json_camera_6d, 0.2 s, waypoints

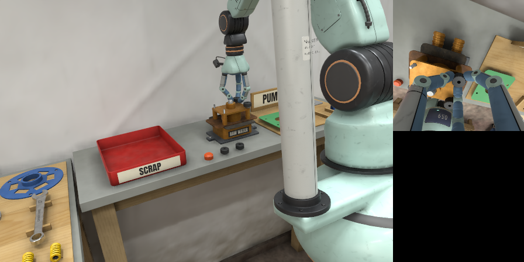R 140 -115 1034, 9 92 37, 98 -15 15, 19, tips 0 -17 146, 16 10 146, -16 8 146. Base. Camera 408, -9 -92 -38
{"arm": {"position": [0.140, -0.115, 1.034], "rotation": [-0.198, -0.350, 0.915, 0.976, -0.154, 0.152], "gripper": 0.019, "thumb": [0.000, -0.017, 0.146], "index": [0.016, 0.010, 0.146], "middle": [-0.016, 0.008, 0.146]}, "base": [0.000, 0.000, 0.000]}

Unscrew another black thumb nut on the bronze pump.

{"arm": {"position": [0.140, -0.116, 1.034], "rotation": [-0.659, -0.224, 0.718, 0.746, -0.312, 0.588], "gripper": 0.004, "thumb": [0.000, 0.001, 0.136], "index": [-0.007, -0.004, 0.132], "middle": [0.008, -0.004, 0.131]}, "base": [0.000, 0.000, 0.000]}
